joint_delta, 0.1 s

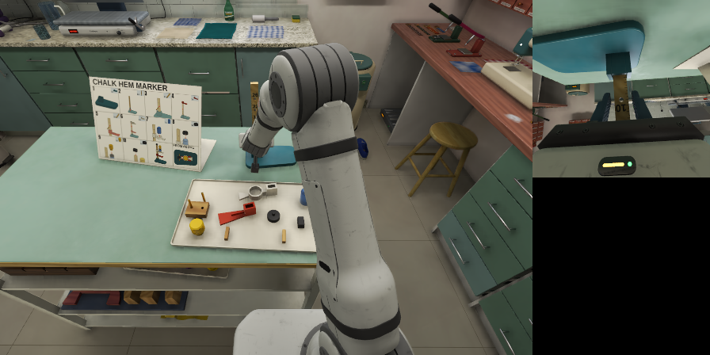R joints -20 36 108 40 -22 -28, 722 185 100, 81 4 -58, -5 100 0, 38. Torso joints 516. Base. Camera 3 150 667, 68 0 -73, 0 -100 0

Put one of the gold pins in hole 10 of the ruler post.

R499490512499498502500 B500500500
